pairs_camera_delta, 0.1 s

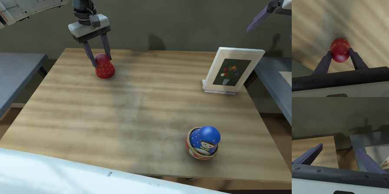R 450 -236 457, 21 0 98, 94 27 -21, 128. L -196 -163 570, 0 59 81, -72 56 -40, 62. Base. Head 10 54. Camera 437, 0 -59 -81

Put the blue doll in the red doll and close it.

R: position x=+0 y=+0 z=+0 | L: position x=+10 y=-4 z=-22 rotation rx=+0.0 ry=-2.6 rz=-3.6 grip=-11 | base forward=+0 left=+0 turn_left=+0.0 | head pan=+0.1 tilt=+0.0
